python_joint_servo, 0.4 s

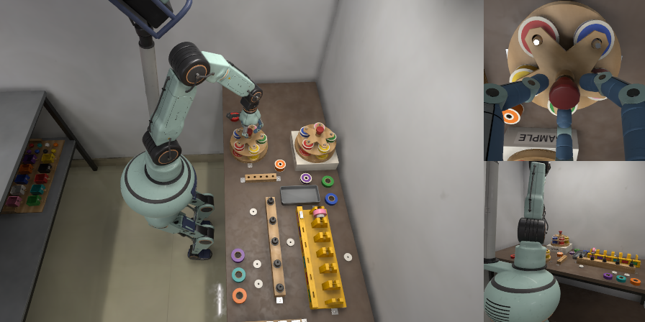R joints -28 12 124 -6 38 -30, 324 181 133, -1 0 -100, 45 89 -1, 39, tips 0 -28 147, 24 13 147, -24 14 147. Torso joints 270. Base. Camera 243 -727 1290, 3 54 -84, 100 -5 0
arm.servo_j([-0.496, 0.206, 2.160, -0.110, 0.659, -0.523])
arm.gripper.move(0.039)
arm.move_thumb(0.000, -0.028, 0.147)
arm.move_index(0.024, 0.013, 0.147)
arm.move_middle(-0.024, 0.014, 0.147)
torso.move(0.270)
base.move(0.000, 0.000, 0.000)

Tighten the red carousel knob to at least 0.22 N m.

arm.servo_j([-0.498, 0.205, 2.163, -0.118, 0.655, -1.384])
arm.move_thumb(0.000, -0.027, 0.147)
